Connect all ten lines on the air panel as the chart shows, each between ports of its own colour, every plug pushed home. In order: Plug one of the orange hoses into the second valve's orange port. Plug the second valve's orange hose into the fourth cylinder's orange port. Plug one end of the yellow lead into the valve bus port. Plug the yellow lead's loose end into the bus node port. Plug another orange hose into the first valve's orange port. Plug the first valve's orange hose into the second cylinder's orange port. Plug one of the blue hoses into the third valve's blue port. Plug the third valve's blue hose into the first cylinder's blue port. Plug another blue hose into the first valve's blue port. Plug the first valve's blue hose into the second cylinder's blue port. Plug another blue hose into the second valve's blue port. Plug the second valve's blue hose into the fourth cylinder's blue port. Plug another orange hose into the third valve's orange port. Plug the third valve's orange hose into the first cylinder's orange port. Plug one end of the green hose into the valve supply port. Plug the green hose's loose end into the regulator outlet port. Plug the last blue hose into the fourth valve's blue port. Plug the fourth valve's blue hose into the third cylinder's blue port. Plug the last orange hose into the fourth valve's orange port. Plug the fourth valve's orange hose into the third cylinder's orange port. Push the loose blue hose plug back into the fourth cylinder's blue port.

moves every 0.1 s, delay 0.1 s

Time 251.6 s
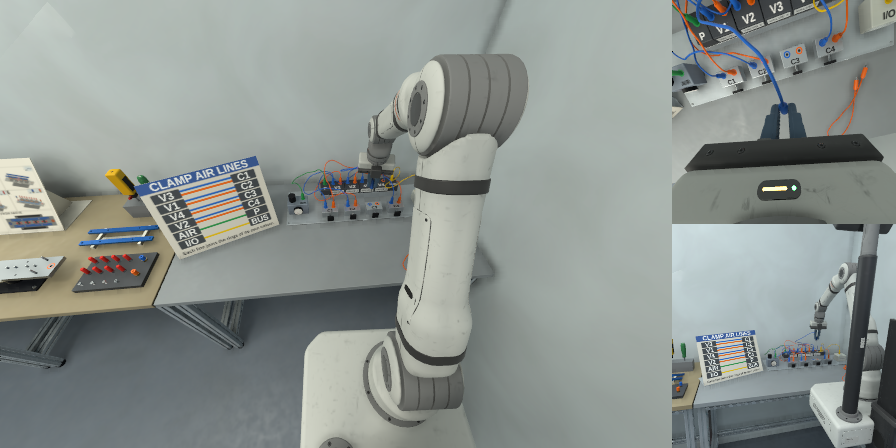C550 R533631410502597523600501490012e535526316

R508518532519495498500
R508526529519495498500
R508529526519495498500
R506534523519495498500
R505539520518494499500
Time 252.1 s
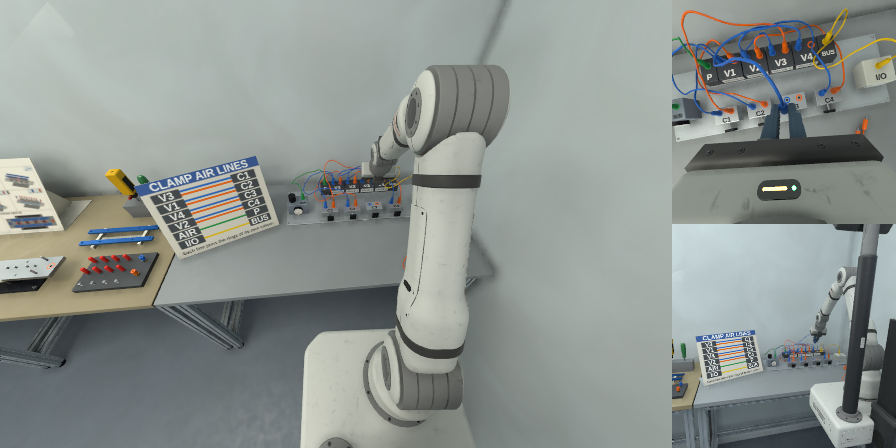C550 R537642426502584554600499499012e536530323

R503544515513494501500
R503545511507494501500
R501541506502495501500
R500534504499497501500
R500527502
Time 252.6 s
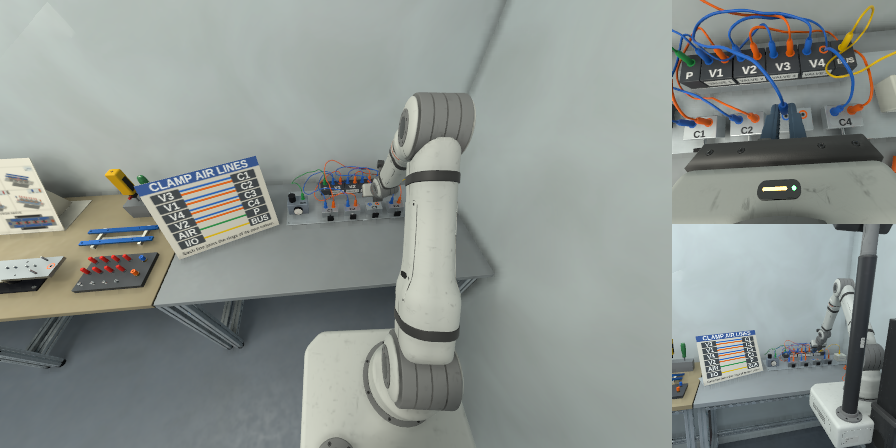C550 R538663432495575566600499509012e539542337

R501521501
R501512500
hold
R500500500
hold
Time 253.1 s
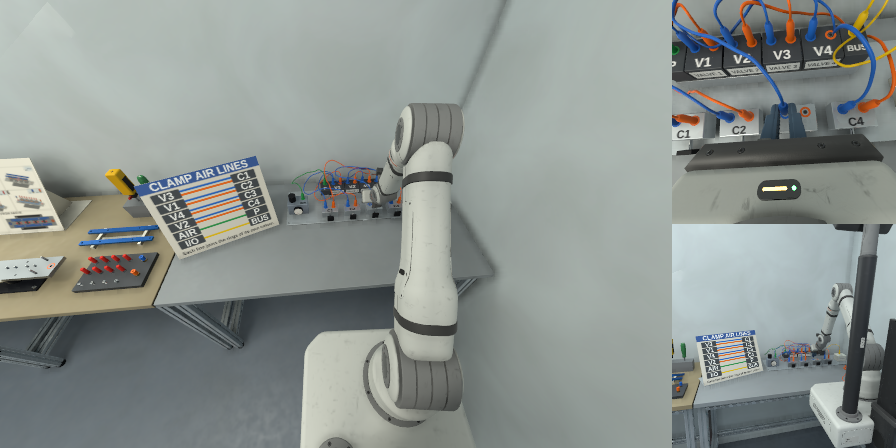C550 R538670433494575566600500509012e540548343

R500501500501499501500
R499504500504499501500
R500507500506500501500
R501506500505500500500
R501504500
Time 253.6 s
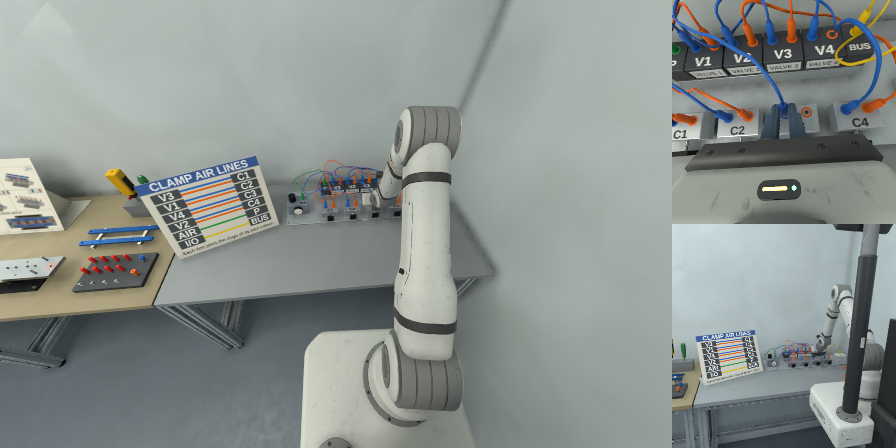C550 R538673433493571570600500510012e540550344

R500504500
R500506500
R500508500
R500511500
R500512500
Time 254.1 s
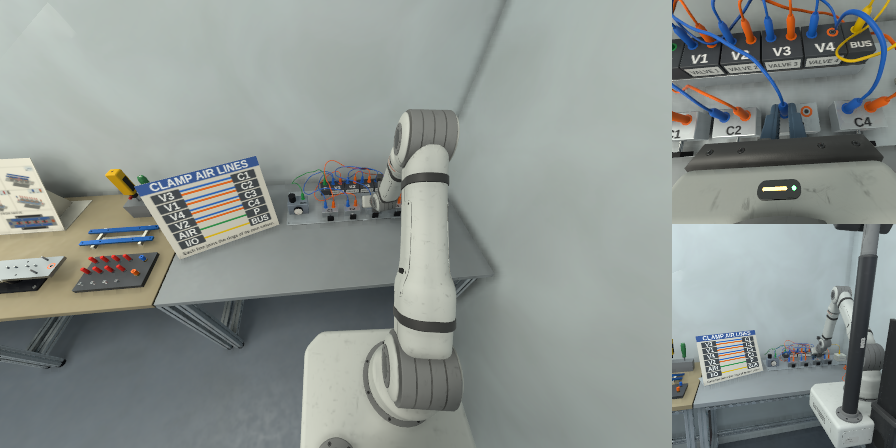C550 R538675434493570571599500510012e540552346

R500513500
R500514500
hold
R500504500
R500498500
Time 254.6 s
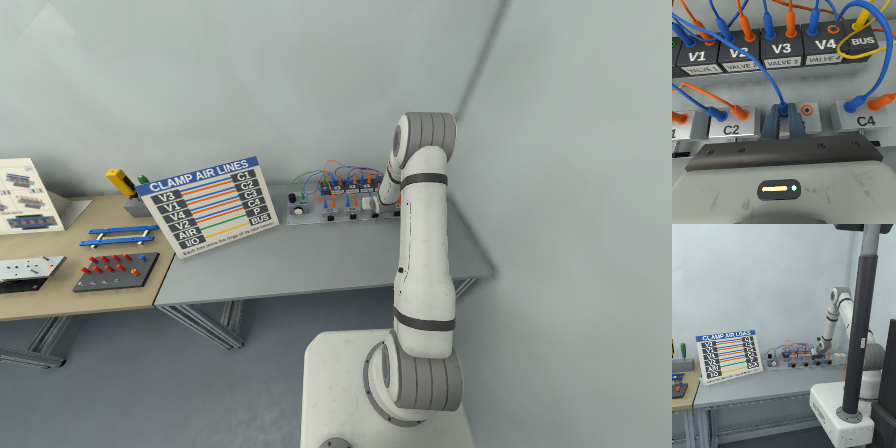C549 R538676434493569572599500510012e540553348

R500497500
hold
hold
R500498500
R500500500501500500510
hold
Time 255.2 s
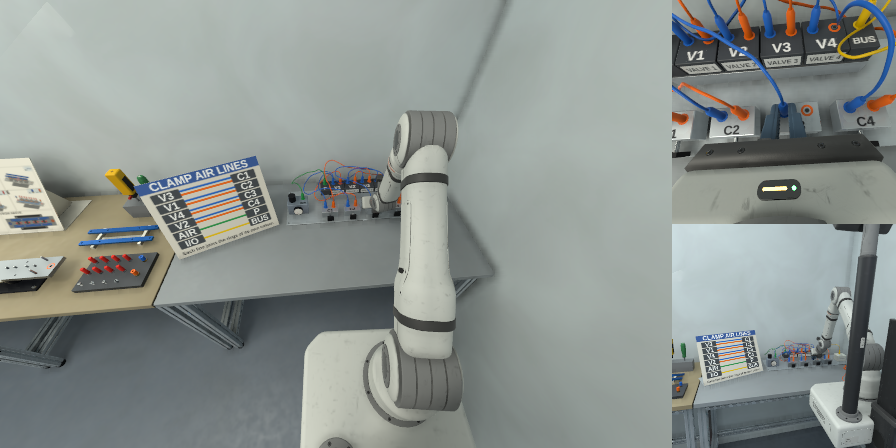C550 R538676433493571570599500510012e540552347

hold
hold
R500498497
R501487487
R502476478498501500500
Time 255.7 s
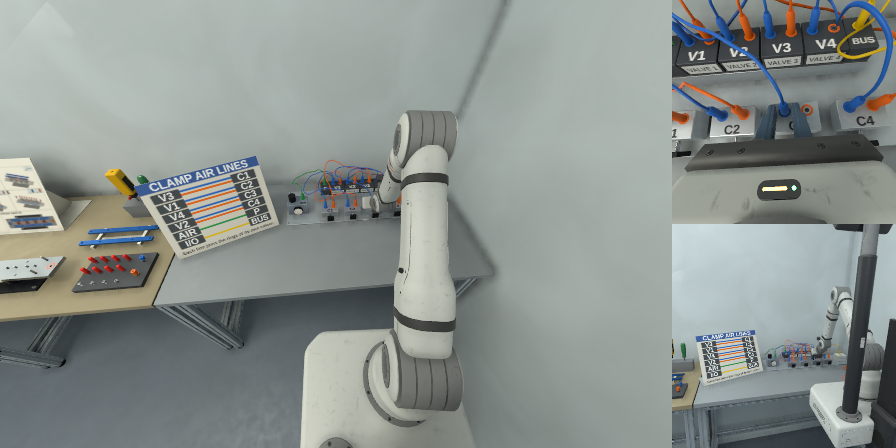C550 R538675432493570571599500510022e540552346

R503475478493505501500
R502482484486508501507
R503487488483510501500
R504488488483511501500
R506489488484513502500
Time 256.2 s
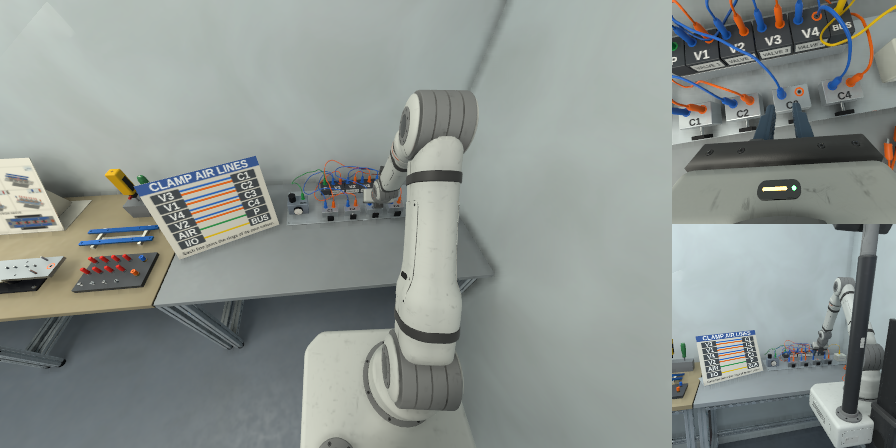C550 R539666424499581559600502500024e539541336

R508490489485514502500
R511492490486514502500
R513493490486514502500
R515495491487515503500
R516498493488515504500
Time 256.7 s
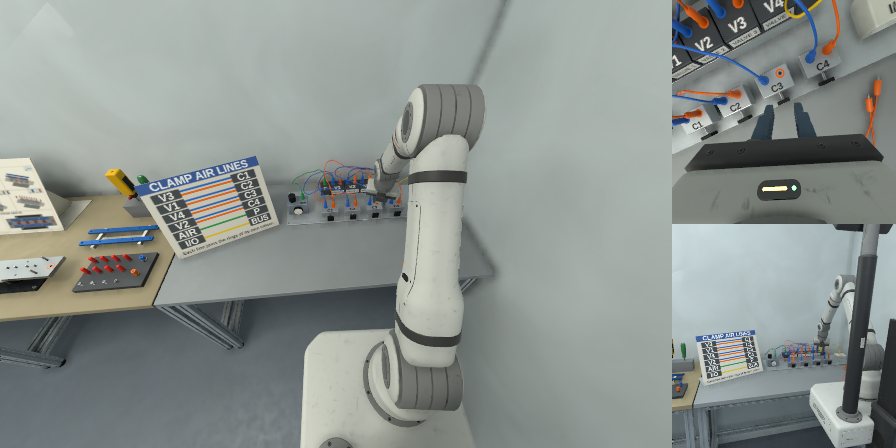C550 R545660418507595532596502472029e538538333

R517500494489516504500
R517500495489516505500
R516501495490516505500
R517501496491517505500
R516502496491517506500
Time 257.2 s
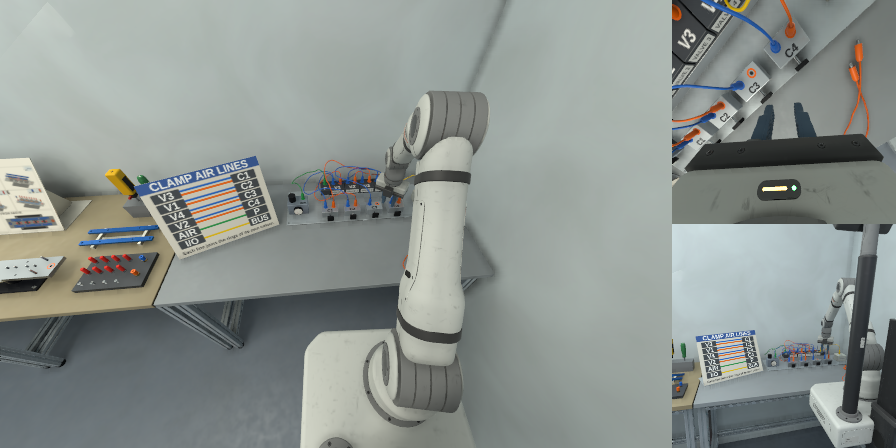C550 R554660415505599510584501445029e543541336

R516502496492517506500
R516503496493517506500
R516503496494518506500
R516502497495518506500
R515503496495518506500
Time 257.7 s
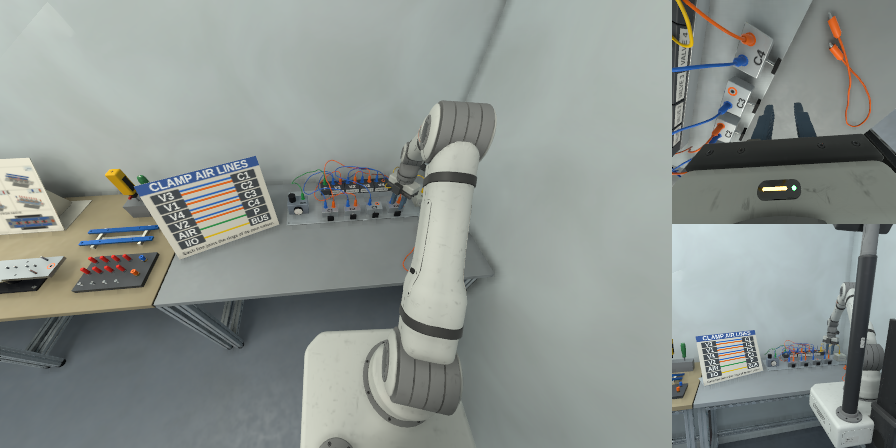C550 R562662413495600497561500421029e550547341

R515503496496518507500
R515503497496518507500
R515503497497518506500
R514503497497519506500
R513503496498519506500
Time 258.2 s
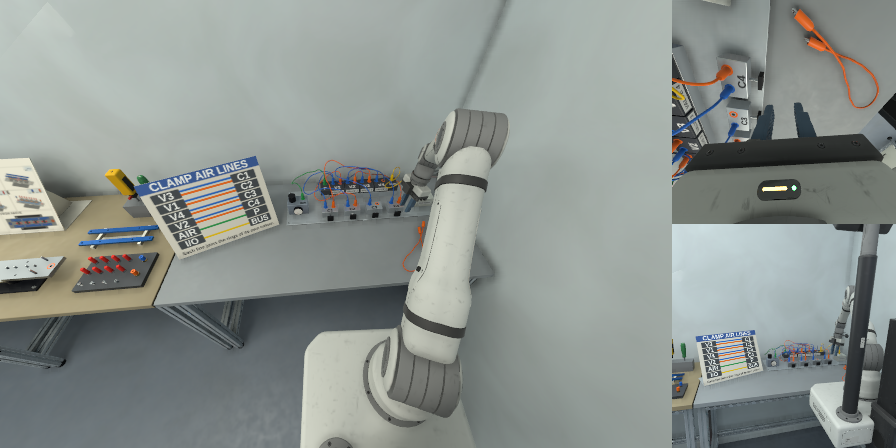C550 R570663411482598494532500405029e558550342

R513504496499519506500
R513504496499519506500
R513503497499519506500
R513503497500519505500
R512503496501519505500
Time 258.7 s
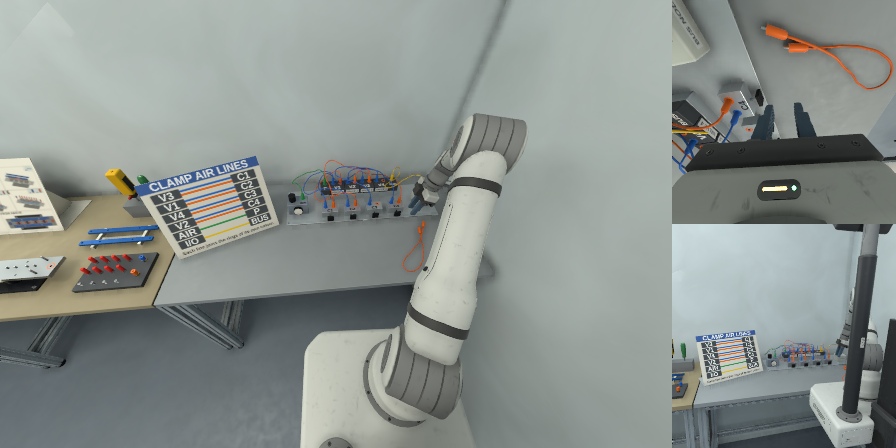C550 R577665409470595500497499400029e566552341

R511502496501519505500
R511503496501519505500
R511503497501519504500
R511503496502519504500
R510503496502519503500
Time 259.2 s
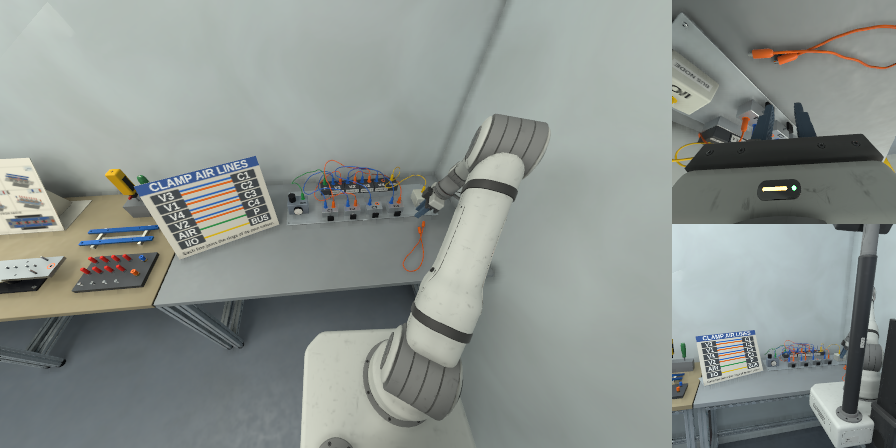C550 R583667408464592513462499407029e572551337

R510503496502519503500
R510503497502519503500
R510503497502520503500
R509503497503520502500
R508504497503519502500
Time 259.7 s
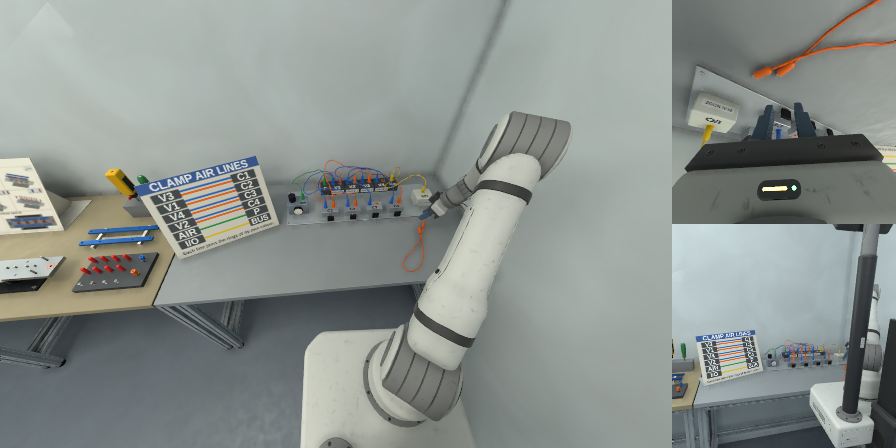C550 R588669406467590529432499427029e575549333

R508504497503519502500
R509504497503520502500
R508504497503520501500
R507504497502519501500
R506505497502519501500
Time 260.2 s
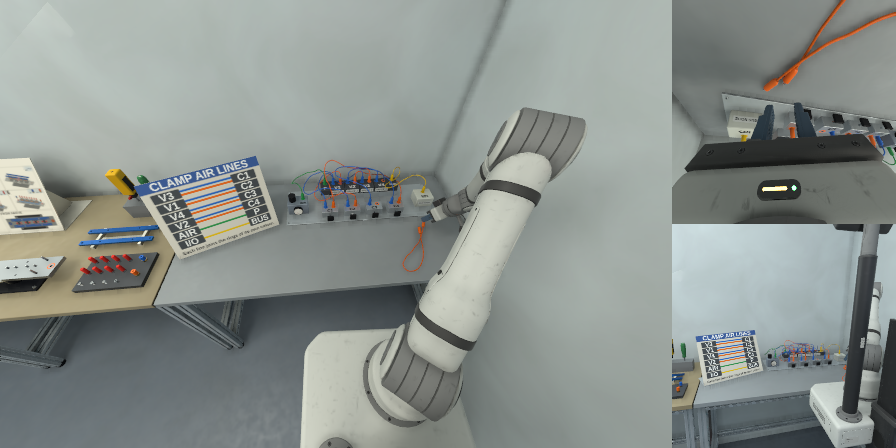C550 R592671405478587544410499456029e576546330

R506505498503520501500
R505506499503520500500
R503507499503519500500
R501509499502519500500
R500509499502519500500
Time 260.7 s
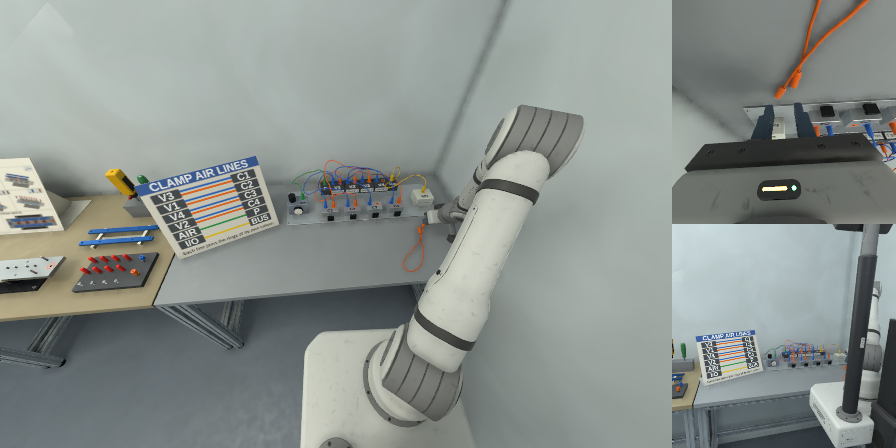C550 R595674404494584553401500490029e574545330

R499508500502517500500
R499507500502515500500
R499504500501510500500
hold
hold
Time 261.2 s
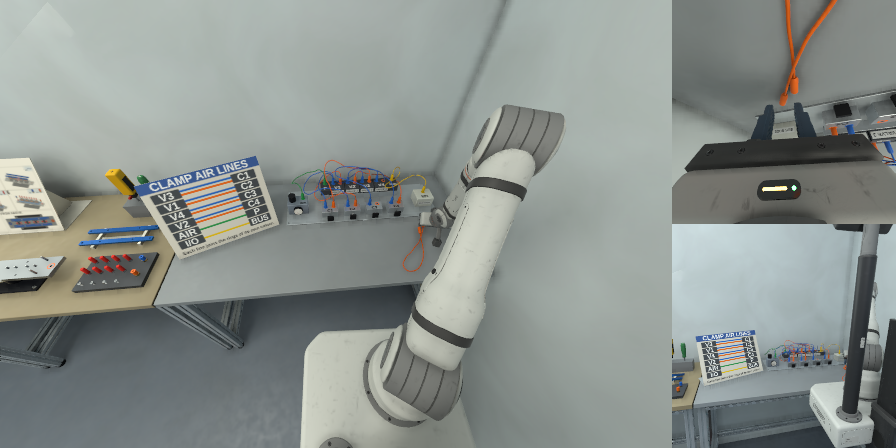C550 R594678403508583555401500515029e571546333

hold
R502504509505500499500
R503508517510500498500
R503511518511500498500
R503511514509500498500
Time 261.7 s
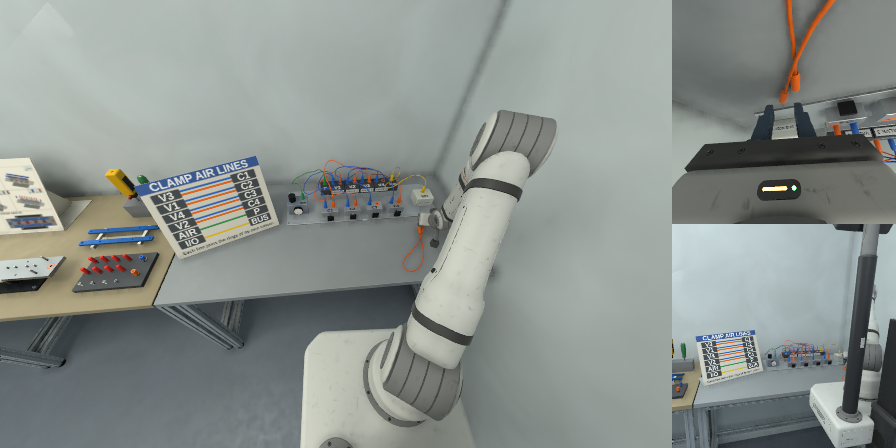C550 R595680408509578562401500515029e571549335

R502511508507500499500
R501511504505500499500
R500510501
R500508500
R500505500
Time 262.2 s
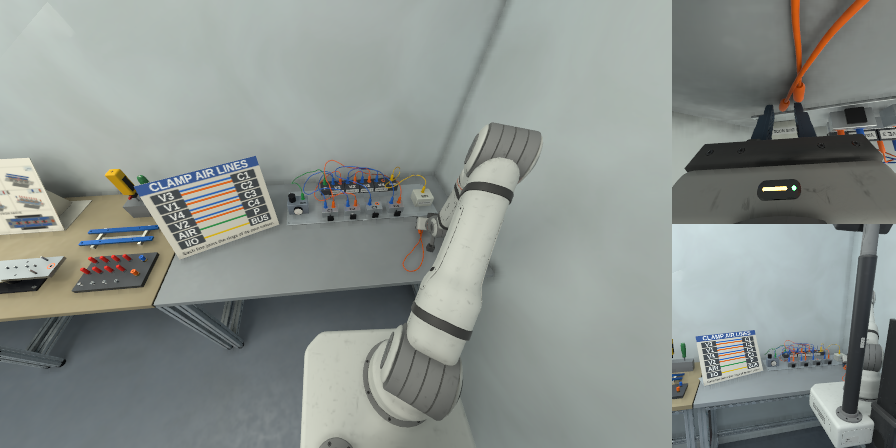C550 R596686411511572569401501515029e574556340

hold
hold
R500499500500500501471
hold
R500500500500500500500
hold
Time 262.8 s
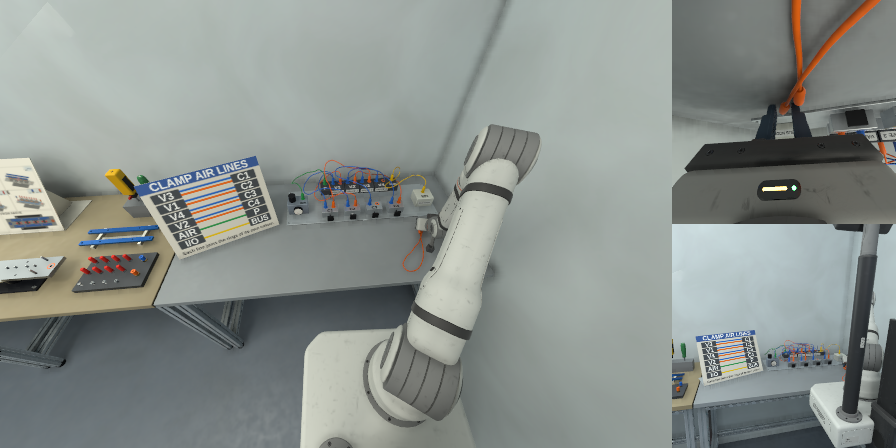C550 R596687411510572569401500515016e575557341

hold
hold
hold
hold
R500484499499498500500
R499468499498496500500
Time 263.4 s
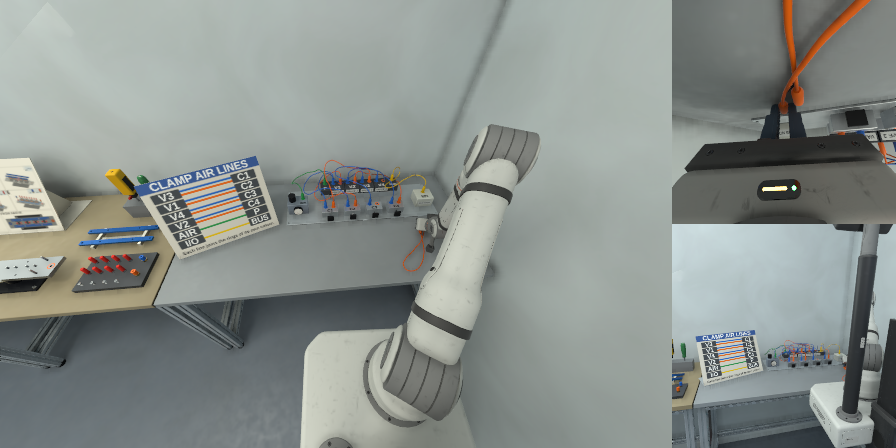C550 R596687411510572569401500515012e575557341

R499458499496493501500
R498459500495490501500
R498461500495489500500
R496464500495489500500
R494466500495490500500
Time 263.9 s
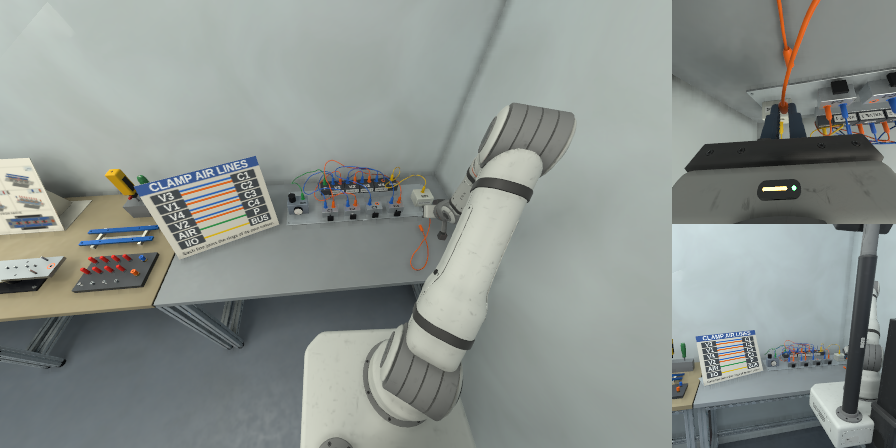C550 R595668411501576565400500501012e571543330

R494467500495490500500
R493464500495489499500
R492460499495488499500
R489454499495486499500
R488450499494485499500
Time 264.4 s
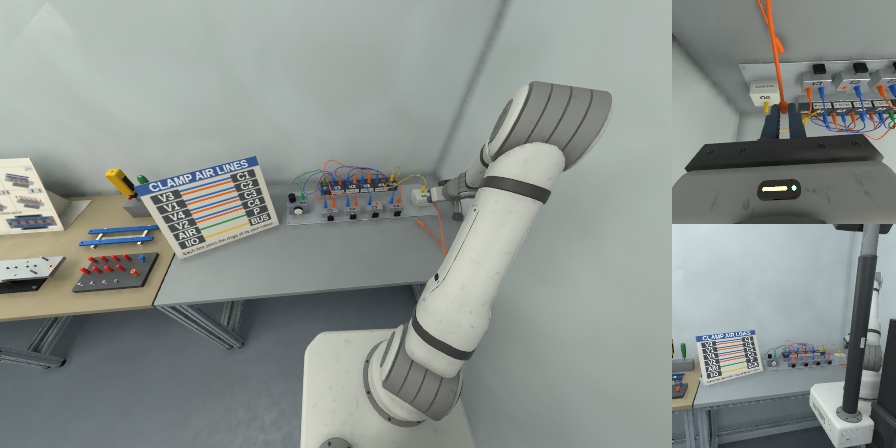C550 R591648411490581557402500481012e566534320

R487448499493484498500
R487447499493484498500
R487447499494484498500
R487447499495484497500
R486448499495483497500
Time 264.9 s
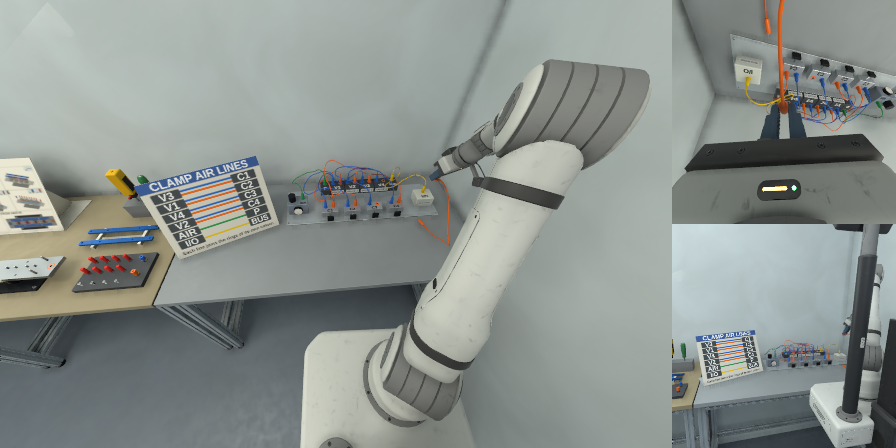C550 R585621411478587543411500455012e560526311

R485448498495483497500
R484448498496484497500
R484447496496484497500
R482448494496484497500
R481449491497484497500
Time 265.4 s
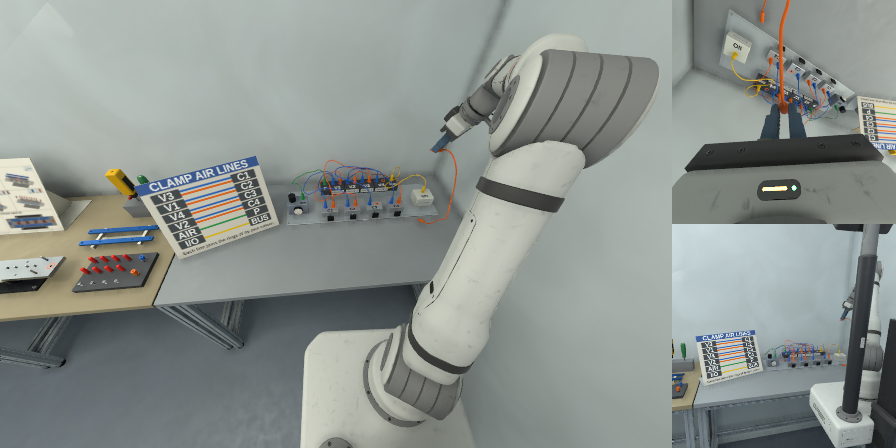C550 R577593410473592529428501430012e555524308

R479453485497484497500
R476457478497483497500
R472465471498483497500
R468474464498483497500
R465483460498484497500
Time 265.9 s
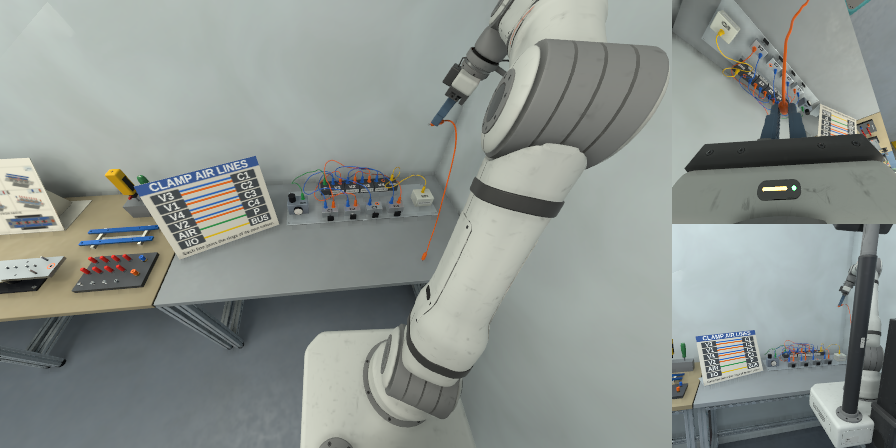C550 R567571402472595517450501414012e550521303

R464490459498483497500
R463497459498483498500
R463503459499483498500
R464510459499483498500
R466517461499484498500
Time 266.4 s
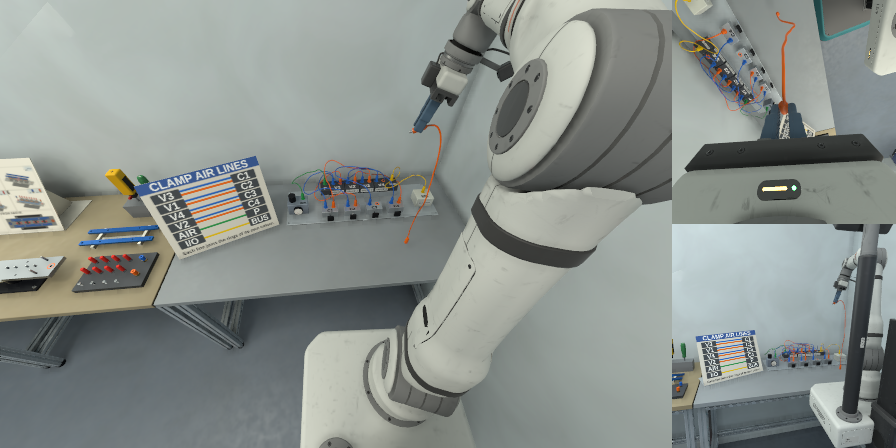C550 R546565379474596505481500402012e541515284

R470528467499484498500
R476537477500484498500
R486542498500484498500
R496542519500484499500
R504538536500484499500
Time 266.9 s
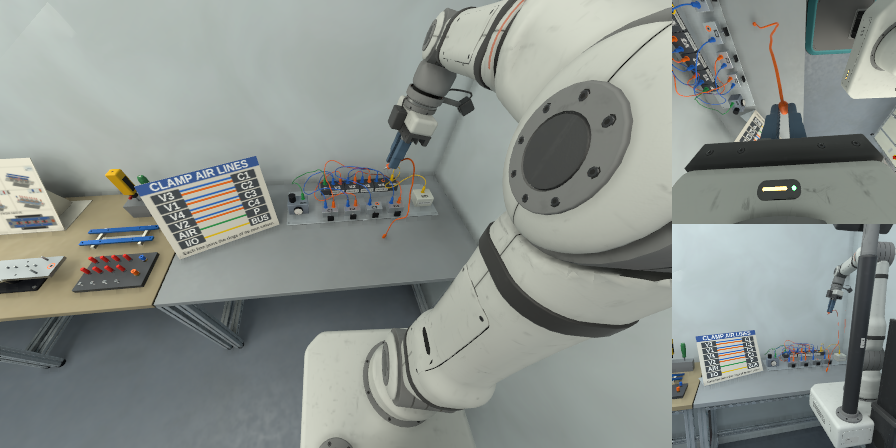C549 R533580365478598498511500401012e537513274

R509531544500484499500
R511525547501484499500
R512523548501485499500
R513522548501485499500
R512521545501486500500
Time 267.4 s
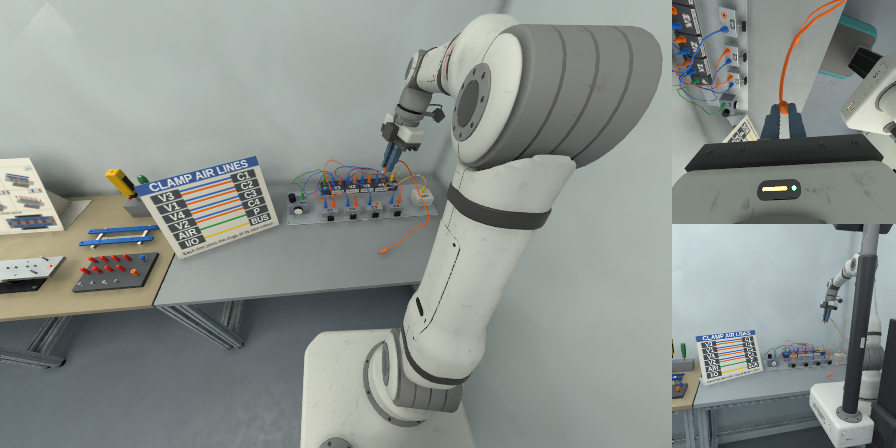C550 R536596384480598492537500407012e540519301

R508513528501491500500
R503504510
hold
hold
hold
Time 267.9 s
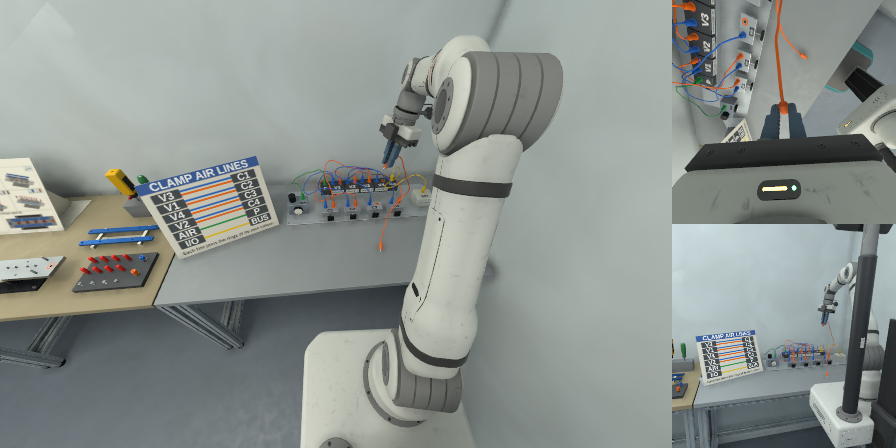C550 R540602399482598490552500415012e541525315

hold
hold
hold
hold
hold
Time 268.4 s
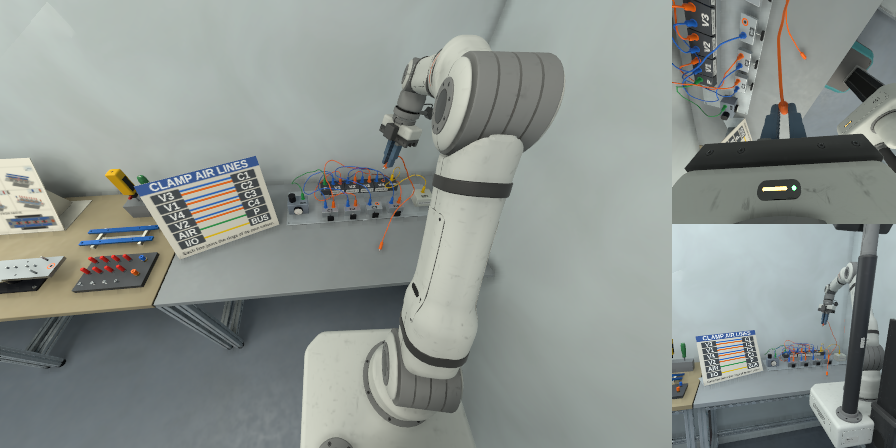C550 R540603399482598490552500414012e541525314

hold
hold
hold
hold
hold
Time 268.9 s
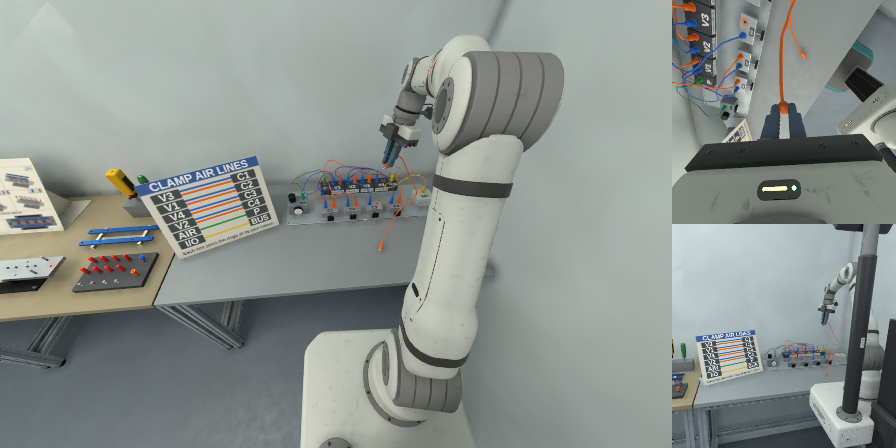C550 R540603399482598490552500414012e541525314

hold
hold
hold
hold
hold
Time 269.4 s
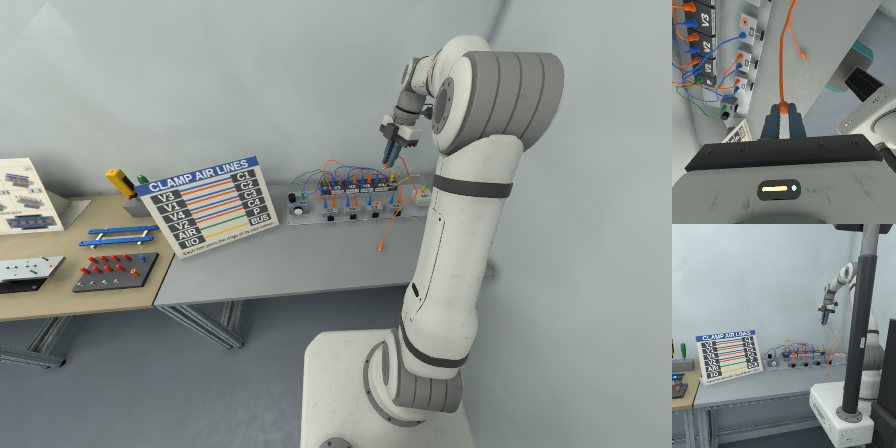C550 R540603399482598490552500414012e541525314

hold
R505509517503496494500
R510519534507492489500
R510525544509491487500
R511524543510491487500
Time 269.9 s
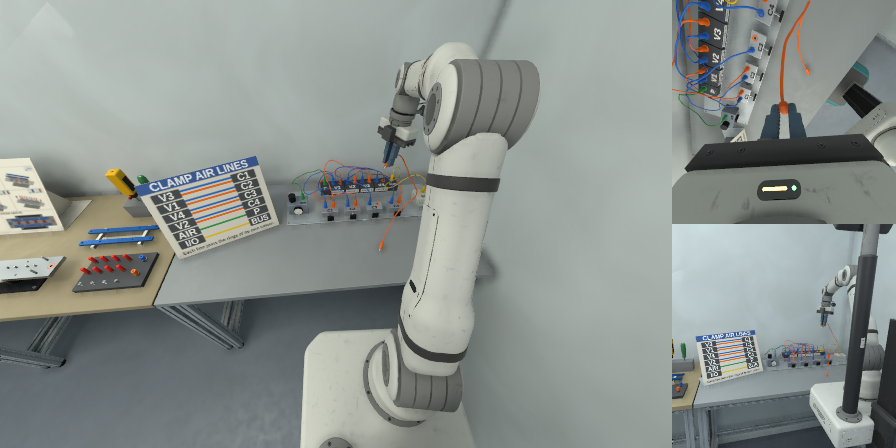C550 R542608408492600494558500419012e541528319

R511522541511491487500
R511523541511490487500
R511524542512490488500
R511524542512491488500
R511523541513491489500
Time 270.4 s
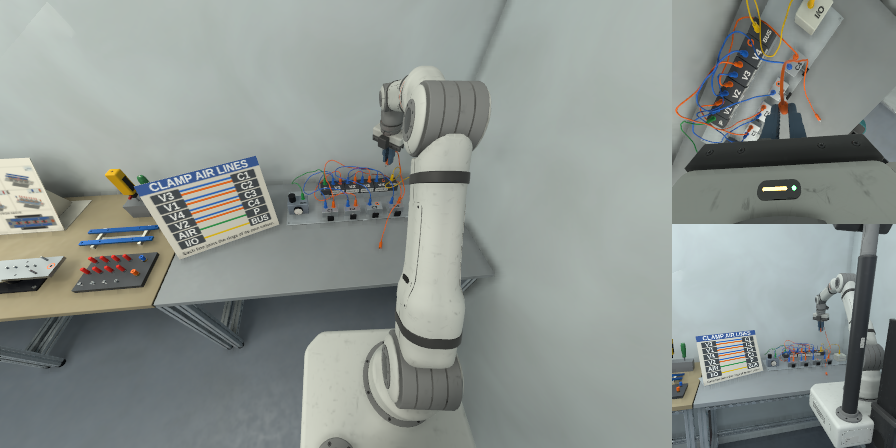C550 R547620428512599511570500428012e538536331

R510524541513490489500
R511525541513490489500
R511526540514490490500
R510528539514491491500
R510530537514491491500
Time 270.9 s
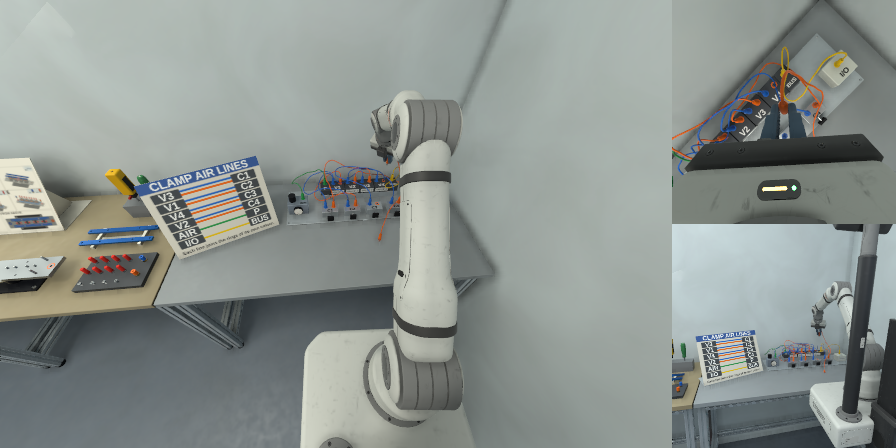C550 R553634451527588539582500443012e537546341

R509532533514491491500
R506533526513491493500
R503531518510493495500
R501528512507496497500
R501524507
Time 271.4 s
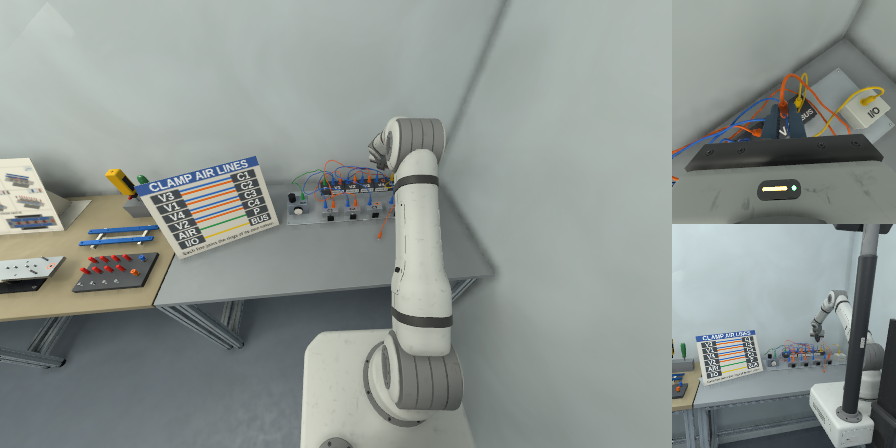C550 R557650465530575558589499454012e538557350

R501519504
R500510502
R500504501
hold
hold
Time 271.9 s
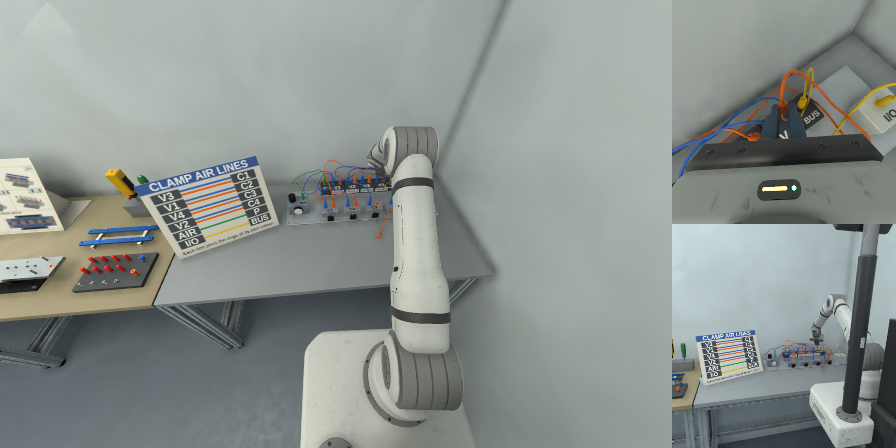C550 R557658467530573561590500456012e538563354

R499499501502500499500
R497500502504500498500
R497511501504500498500
R498523500
R500525500
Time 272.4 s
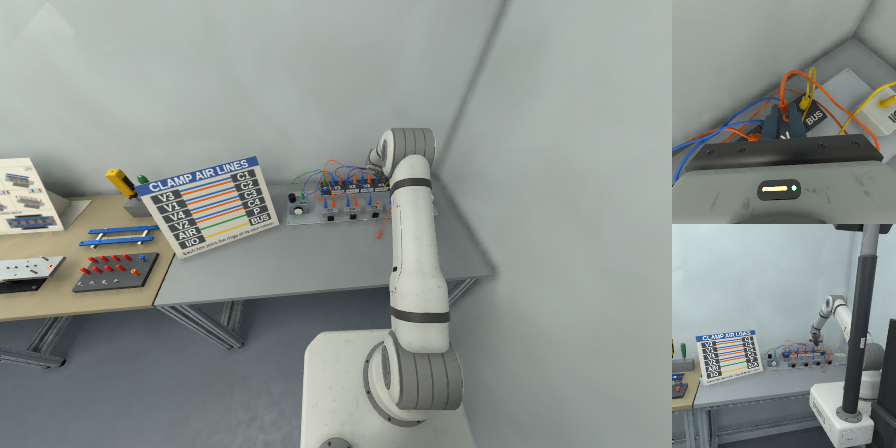C550 R556661468532570564590500455012e537564354

R501517500
R504508497
R508502495
R510499494
R510499495
